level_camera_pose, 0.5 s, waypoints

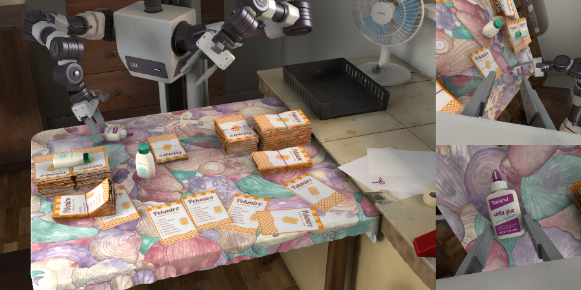R -397 887 1604, 35 94 -1, -4 1 -100, 60. L -102 676 1554, -71 67 -24, -68 -56 47, 49. Camera 902, -1 50 86, 100 2 0
R401722651535594499496501400060 L475669639429567476432444547049

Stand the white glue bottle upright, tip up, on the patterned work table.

R401721651535594500496501400045
